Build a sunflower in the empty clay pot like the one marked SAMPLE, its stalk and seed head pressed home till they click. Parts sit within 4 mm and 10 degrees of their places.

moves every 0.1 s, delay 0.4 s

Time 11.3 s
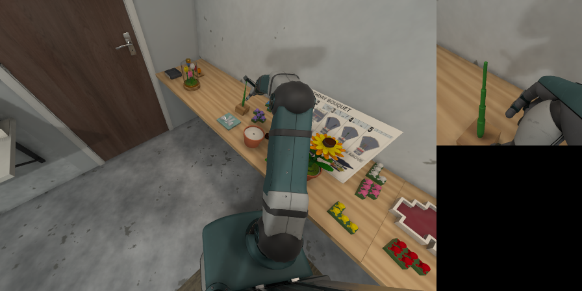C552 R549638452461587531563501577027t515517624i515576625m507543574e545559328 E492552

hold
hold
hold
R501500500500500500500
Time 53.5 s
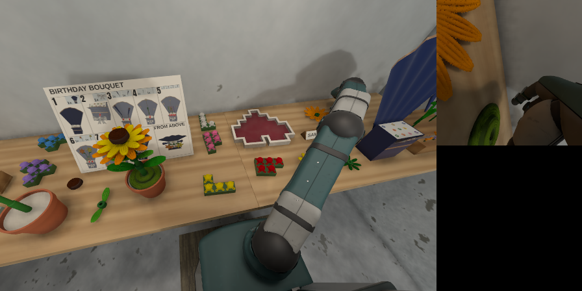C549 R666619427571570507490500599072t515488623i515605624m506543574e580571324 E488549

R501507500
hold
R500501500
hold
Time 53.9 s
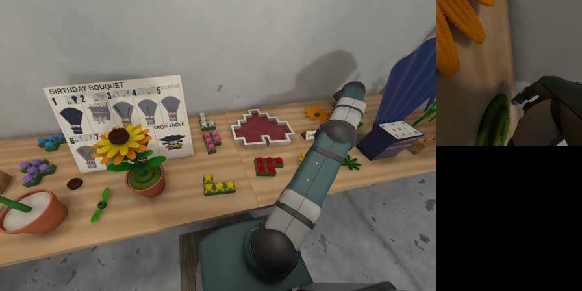C549 R672625429571570506491501600072t515488623i515605624m506543574e585582328 E488549

hold
R500501500500500500500t501500500
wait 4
Rt501507501i500490502
hold
Rt500507502
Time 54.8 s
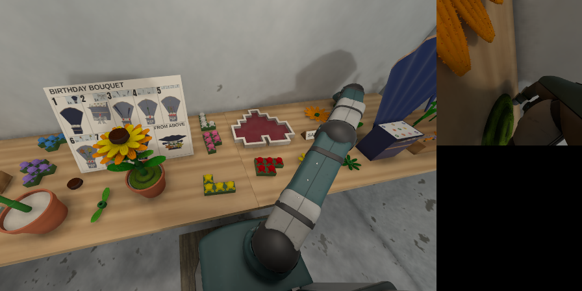C549 R672626429571570506491500600072t515487623i515605624m506543574e585583328 E488549

Rt501503502i501496501
Rt501506503i501492502m500500498
Rm500500497
Rt501506502m500500497
Rm500500497
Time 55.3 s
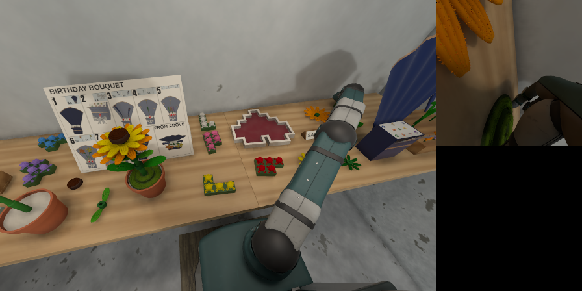C549 R672626429571570506491500600066t514491623i514600625m506543574e585582328 E488549

hold
Rm500500497
hold
R498496499500500500500
R494487498m500501498
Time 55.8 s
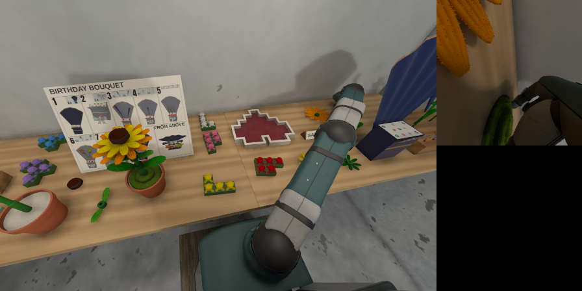C549 R672626429571570506491500600064t514492624i514598625m506543570e585582328 E488549

R483479496500498500500
R469479493500497500500
R458481491500496500500
R452481490500495500500
R450480490500495500500
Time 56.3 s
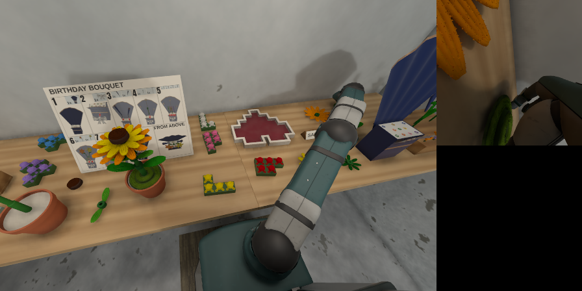C549 R671624429571570506491500600063t515492624i515597626m506544568e584580327 E488549

R448479490500495501500
R447478490499494501500
R446478490499494501500
R446477491499493501500
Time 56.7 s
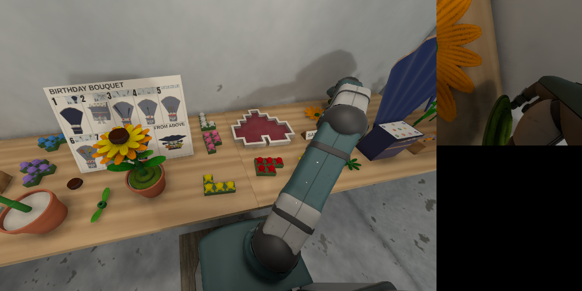C549 R655615425571569511486500599063t515493625i515596626m506544566e574563320 E488549

R447477491500493501500
R447477491500493500500
R447477491500493501500
R447477491499492501500
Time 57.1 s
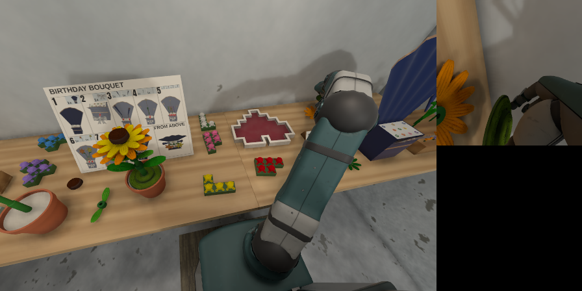C549 R633607421570569517477500597062t515493625i515596626m506544566e562549310 E488549

R446477491499492501500
R446477491500492500500
R446477492500491500500t500504501
R446477492499491501500
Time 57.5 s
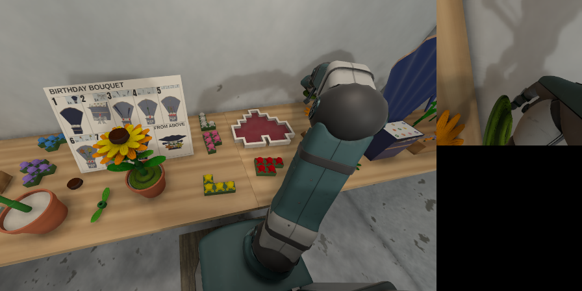C549 R611597417568569524468499595061t515494625i515595626m506544566e551540300 E488549

R446477491499491501500
R446477491500491501500
R446477491500490500500
R445477491500490500500
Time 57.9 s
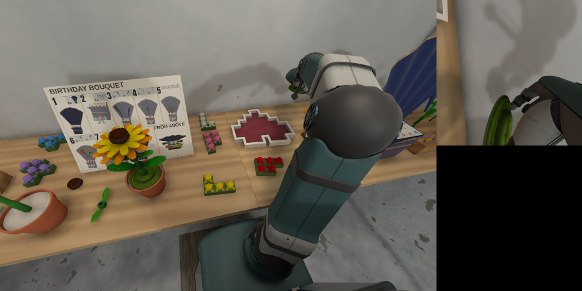C549 R589588413565569532456500590061t515494625i515595626m506544566e543536289 E488549

R445478490499489501500
R445478488499489501500
R445479487500489501500
R444479486500489501500
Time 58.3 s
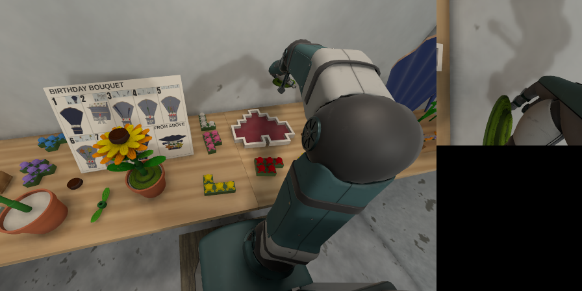C549 R567578409560569540445500583060t515494625i515595626m506544566e539534279 E488549

R444480485500488500500
R445481484500488500500
R445482482500488501500
R445483481500488501500
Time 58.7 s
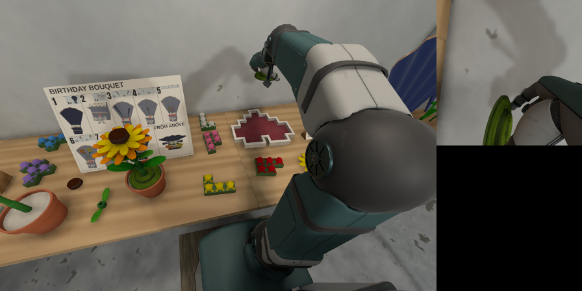C549 R545570405553569548433500574060t515495625i515595626m506544566e537533271 E488549

R445484480500487500500
R445485479499487500500
R445485478499487501500
R446485476500487501500
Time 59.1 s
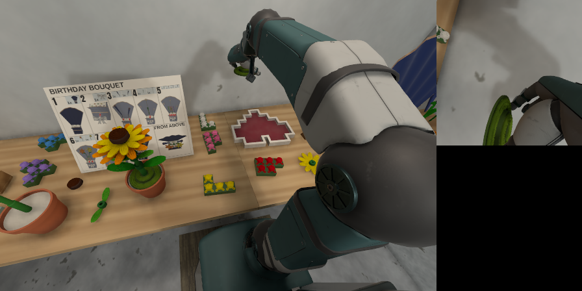C549 R523562398544569557421500562060t515495625i515595626m506544566e537533265 E488549

R446487475500487501500
R446488474500486501500
R446488473500486500500
R446488472500486500500
